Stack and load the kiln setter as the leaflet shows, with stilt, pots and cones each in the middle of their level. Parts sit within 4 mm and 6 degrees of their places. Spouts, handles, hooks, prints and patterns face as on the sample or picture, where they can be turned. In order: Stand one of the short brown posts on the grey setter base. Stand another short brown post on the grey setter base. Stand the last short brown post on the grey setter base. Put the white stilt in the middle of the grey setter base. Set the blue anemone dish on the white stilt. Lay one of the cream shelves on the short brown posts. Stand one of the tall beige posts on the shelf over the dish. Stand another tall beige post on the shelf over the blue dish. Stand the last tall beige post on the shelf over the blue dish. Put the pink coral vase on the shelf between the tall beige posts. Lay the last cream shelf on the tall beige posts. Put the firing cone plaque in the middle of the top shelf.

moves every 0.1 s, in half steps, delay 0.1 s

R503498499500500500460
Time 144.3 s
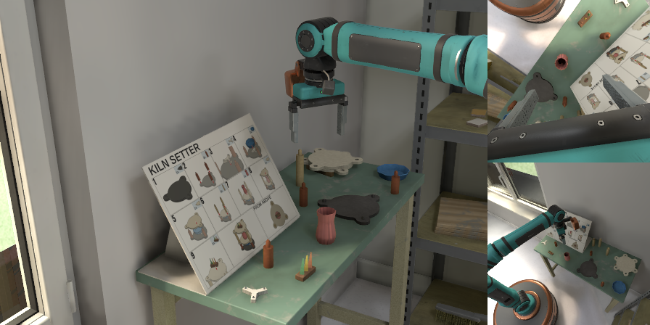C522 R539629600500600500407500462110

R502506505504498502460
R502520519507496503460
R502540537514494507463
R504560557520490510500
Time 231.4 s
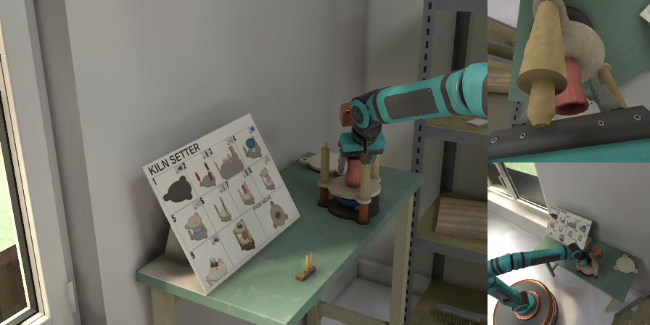C522 R570671651492588547401500483068

R499494497
R500482491
R502462481
R505436471
R505418467500500500492
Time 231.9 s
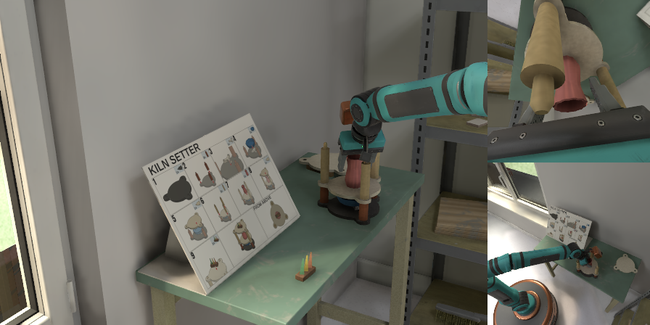C522 R570669650492588547401500483068

R502428492499498502500
R496452527497496501500
R489492570497494501500
R484516597498492499500
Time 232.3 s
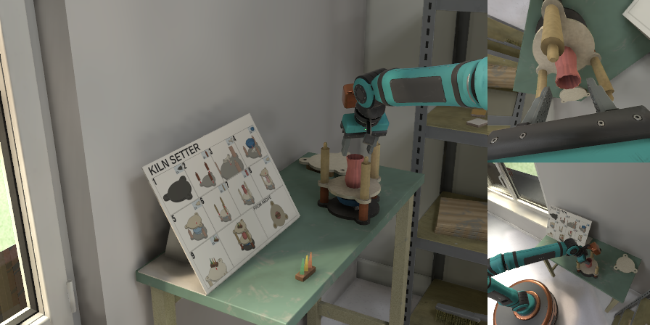C522 R570657648491588547402499482060

R483530609498492499500
R484534612500492500500
R488536612500492500500
R491540611500492500500
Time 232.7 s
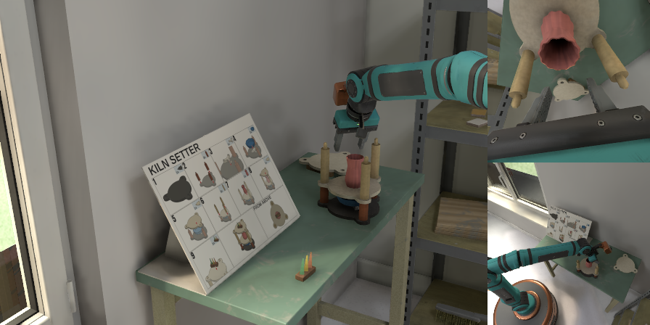C522 R567661667489589545403500478060

R496546609498492499500
R502552607498492499500
R510558600500490500500
R517562588500490500500
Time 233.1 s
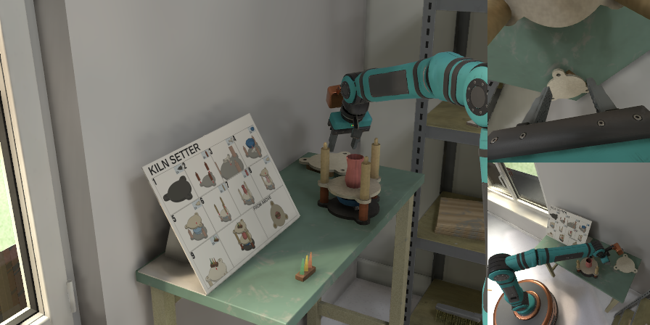C522 R566670687488590543404500473060

R522562569500492500500
R520558550
R515546529500498500500
R506534514
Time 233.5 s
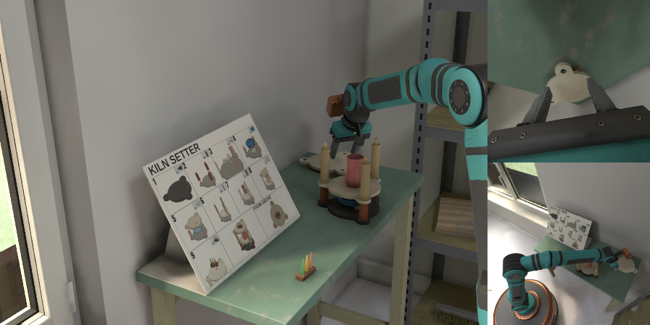C522 R569681701485590541405500468060

R502518505
R500506500
hold
hold
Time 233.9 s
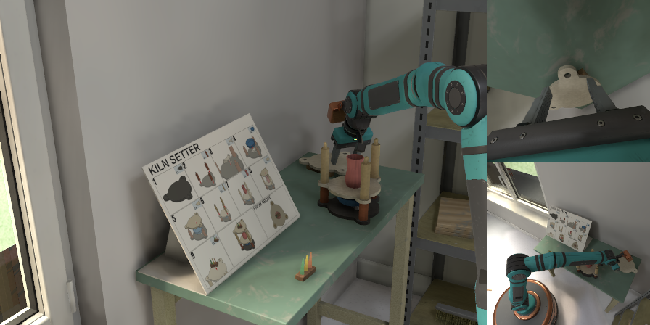C522 R570686703485590541405499467060

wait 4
R499496497
hold
hold
R499512502
R498526504
R497536505501498498500
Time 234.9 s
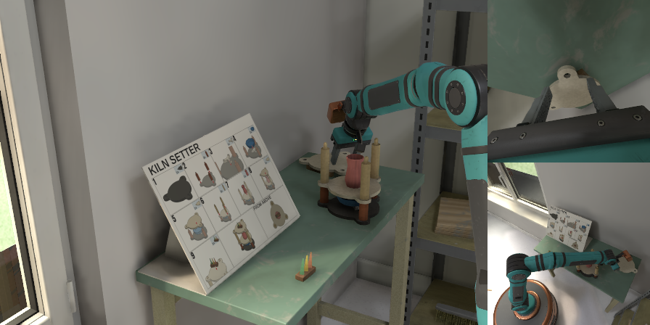C522 R570687703485590541405499468060

R497536505
R497528505
R498520504
hold
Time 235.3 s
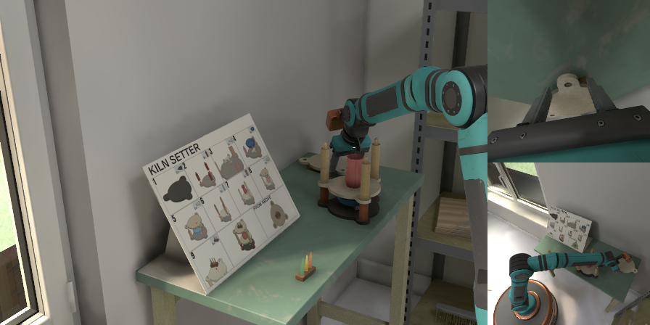C522 R569693704486590541406500467060

hold
hold
R499498497500500500460
R499498497500500500460
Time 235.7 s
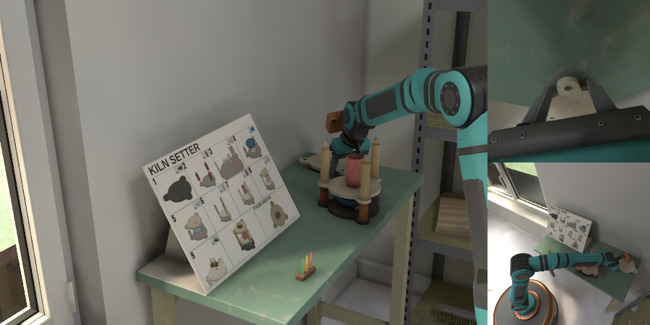C522 R569695705486590541406500467060

R499498497500500500460
R501498498500500500490
R502498496500500500490
R503496490500500500490
R505496485
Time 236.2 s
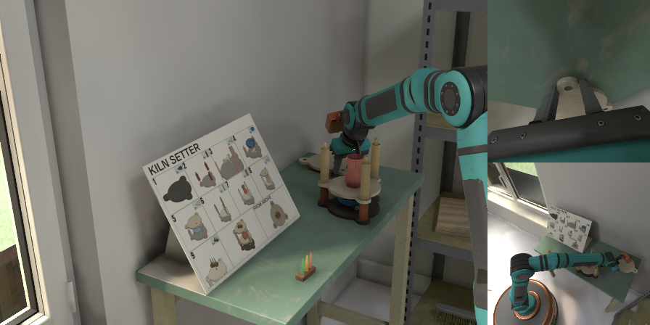C522 R569695705486590541406500467036

R506496483
R504496487
hold
R499496497500500500524
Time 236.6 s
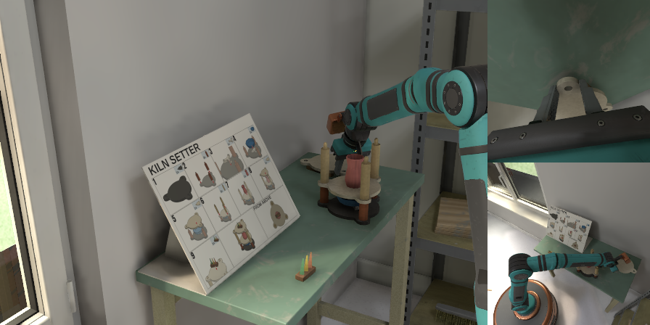C522 R570695702486590541406500467036

hold
hold
R501498498
R500502500
R498510504
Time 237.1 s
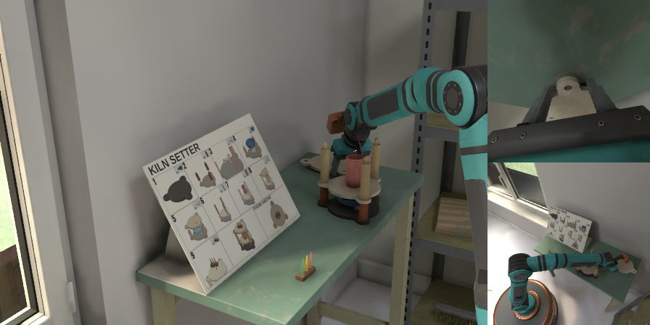C522 R570695702486590541406500467060

R497516505
R497518507
R498512504
hold
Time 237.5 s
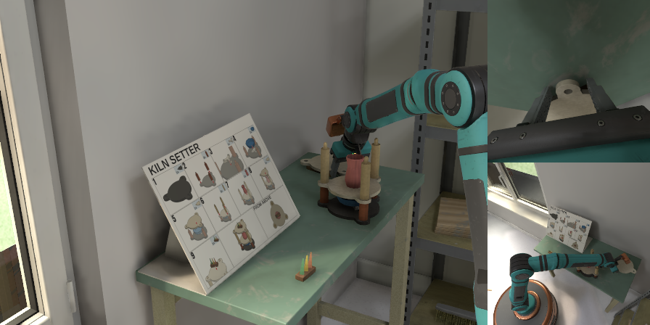C522 R569697703486590541406500467060

hold
R501498498500500500460
R500498500500500500460
R500498500500500500460
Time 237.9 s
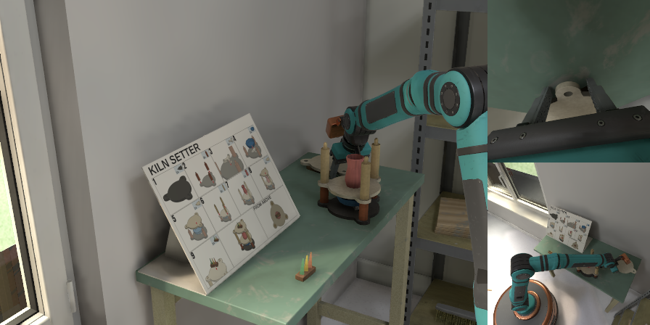C522 R569698703486590541406500467056

R501496498500500500464
R501494498
R501482498
R499468497
